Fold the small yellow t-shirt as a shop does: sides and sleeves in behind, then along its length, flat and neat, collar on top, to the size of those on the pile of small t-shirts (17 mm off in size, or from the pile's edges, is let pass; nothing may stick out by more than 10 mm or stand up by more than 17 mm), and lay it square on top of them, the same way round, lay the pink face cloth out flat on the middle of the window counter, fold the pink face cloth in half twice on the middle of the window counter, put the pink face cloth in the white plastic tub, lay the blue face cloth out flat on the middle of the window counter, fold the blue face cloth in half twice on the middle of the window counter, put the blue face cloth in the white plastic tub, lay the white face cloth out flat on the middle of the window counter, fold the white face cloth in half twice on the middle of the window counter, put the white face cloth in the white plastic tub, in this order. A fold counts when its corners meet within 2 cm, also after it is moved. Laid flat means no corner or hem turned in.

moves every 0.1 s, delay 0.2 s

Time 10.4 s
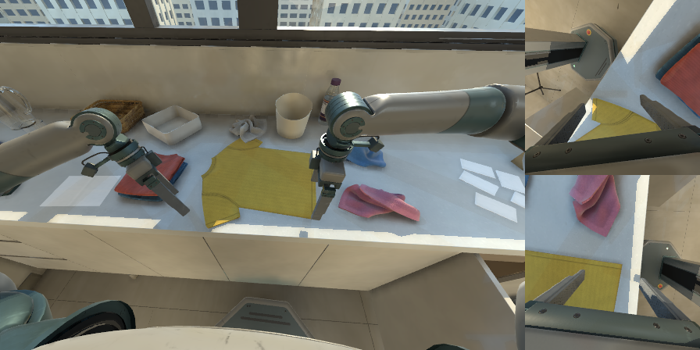C548 R543608326500600500481500402128e627535312 L442612325538592487444534576128e347566284 E506547

L534497494507520503500e525491542
L530496494507520504500e525488540
L527496494507520504500e527487538
L524496494507519505500e527485536
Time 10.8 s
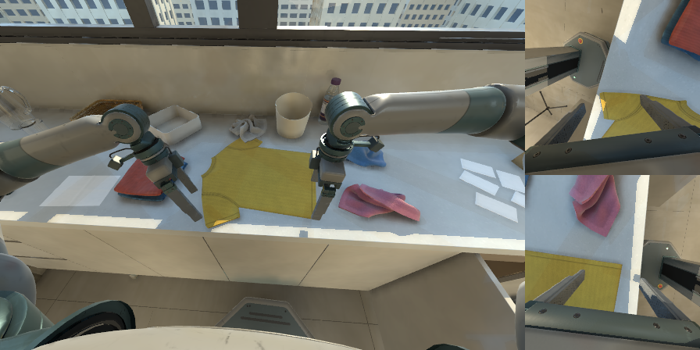C548 R543608326500600500481500402128e627535311 L454612324532594485464526590128e355564299 E506547

L520496494507518506500e526480533
L517496494507517506500e525479530
L514496495507516506500e525478527
L511497496507515507500e524478525
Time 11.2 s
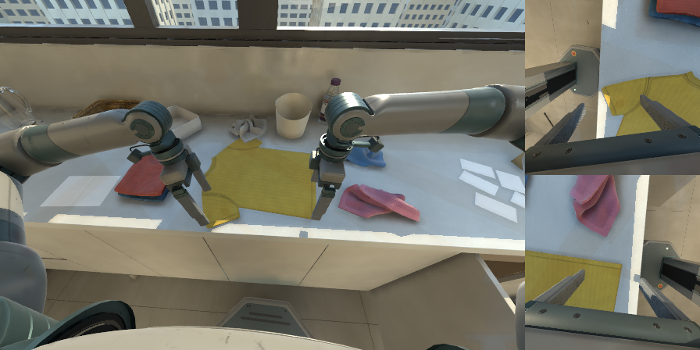C548 R543609326500600500481500402128e627535311 L462611322522597487484517597128e364559311 E506547

L508496497506513507500e522478522
Re501500500 L506496497506512507500e520477518
L505496498505511506500e517477515
L503497498505510506500e516478513
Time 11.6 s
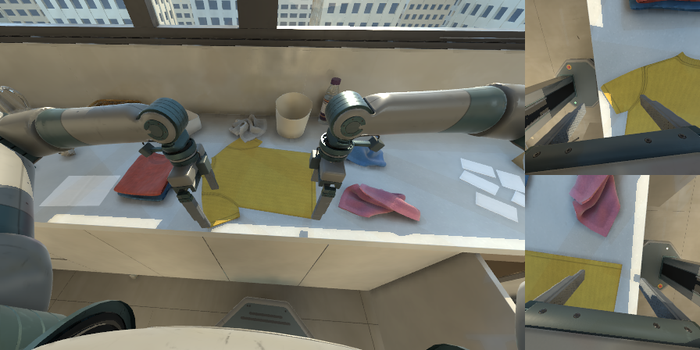C548 R543608326500600500481500402128e627535311 L465610321513599492500508600128e372551319 E506547

L502497499504509505500
L501497499504508505500e515485510
L501497499503507504500
L501497499503505504500e511486507
